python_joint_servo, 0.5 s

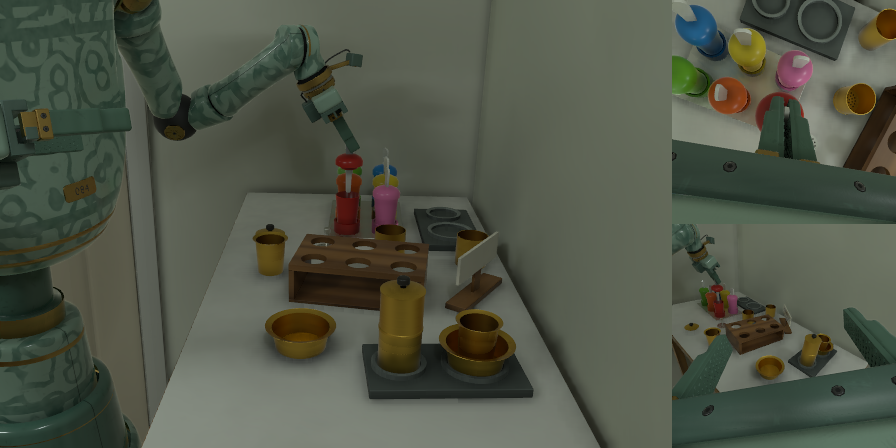R joints -9 31 19 135 -96 74 -88, 352 -190 1169, 43 90 -7, 86 -38 35, 110. L joints -7 30 29 128 66 -121 -115, 356 491 1005, 43 27 -86, 52 -86 -1, 3. Torso joints 421. Base. Camera 825 -706 1326, -36 86 -35, 92 39 2
right.servo_j([-0.152, 0.538, 0.328, 2.361, -1.678, 1.287, -1.544])
right.gripper.move(0.110)
left.servo_j([-0.129, 0.528, 0.498, 2.227, 1.154, -2.106, -2.004])
left.gripper.move(0.003)
torso.move(0.421)
base.move(0.000, 0.000, 0.000)

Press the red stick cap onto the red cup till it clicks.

right.servo_j([-0.150, 0.539, 0.328, 2.362, -1.678, 1.287, -1.541])
left.servo_j([-0.189, 0.445, 0.450, 2.130, 0.931, -1.843, -2.180])
left.gripper.move(0.000)
torso.move(0.420)
